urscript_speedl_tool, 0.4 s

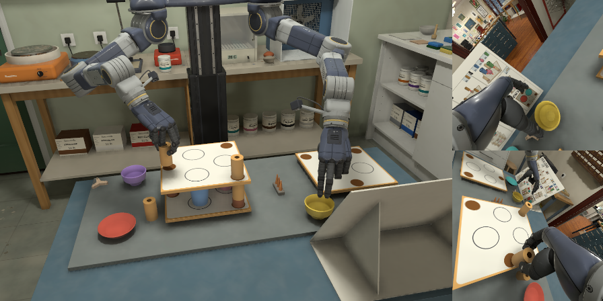R -185 456 853, 0 100 0, 86 0 -50, 26, tips 15 26 124, 24 67 125, 6 68 125, -10 43 56, -22 42 51. L 234 511 753, 0 100 0, 24 0 97, 95, tips 15 8 124, 23 -102 126, 7 -102 125, -10 -40 66, -22 -39 59. Base. Camera 649, -2 48 88, 100 3 0

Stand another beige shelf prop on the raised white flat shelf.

speedl(in_tool([0.023, -0.007, 0.008, 0.00, 0.00, 0.00]), a=5) # right
rq_move(225) # right
set_thumb([0.000, 0.000, 0.000]) # right
set_index([0.000, 0.000, 0.000]) # right
set_middle([0.000, 0.000, 0.000]) # right
set_ring([0.000, 0.000, 0.000]) # right
set_little([0.000, 0.000, 0.000]) # right
speedl(in_tool([0.000, 0.000, 0.000, 0.00, 0.00, 0.00]), a=5) # left
rq_move(5) # left
set_thumb([0.000, 0.000, 0.000]) # left
set_index([0.000, 0.000, 0.000]) # left
set_middle([0.000, 0.000, 0.000]) # left
set_ring([0.000, 0.000, 0.000]) # left
set_little([0.000, 0.000, 0.000]) # left
set_base([0.000, 0.000, 0.000])
